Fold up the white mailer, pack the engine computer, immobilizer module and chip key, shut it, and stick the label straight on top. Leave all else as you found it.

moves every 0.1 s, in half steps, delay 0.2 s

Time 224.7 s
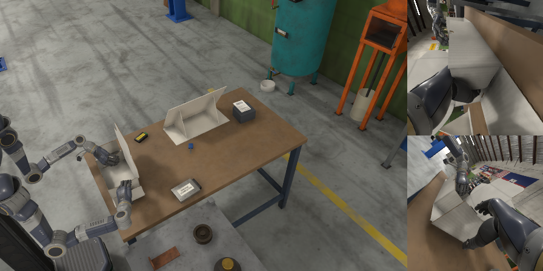C544 R389825481510573567462440571096t515489623i521603625m504605625r488605622l472602603e326811405 L355840548564570531451507587000t516459623i521445625m504446624r487448620l473447609e253815510

R495498505506500503500l499502499
hold
hold
hold
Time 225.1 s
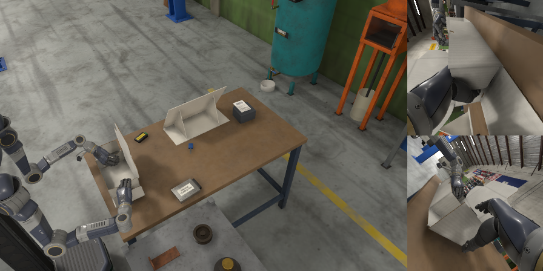C544 R388825482508569572465435567096t515488623i521604625m504607626r488606621l472604602e325811406 L355840548564570531451507587000t516459623i521445625m504446624r487448620l473447609e253815510

hold
hold
R498500504
hold
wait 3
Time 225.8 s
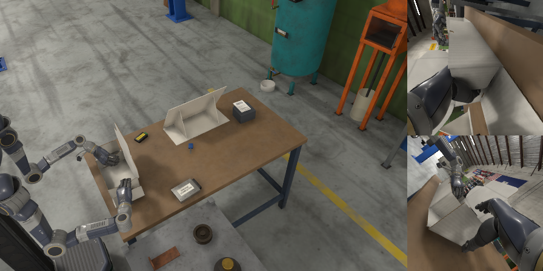C544 R388825482508569571465435567096t515488623i521604625m504607626r488606621l472605602e325811406 L355840548564570531451507587000t516459623i521445625m504446624r487448620l473447609e253815510

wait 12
R496516503502500502500
R493532507504500502500
R493536509
R493530511
R490518515
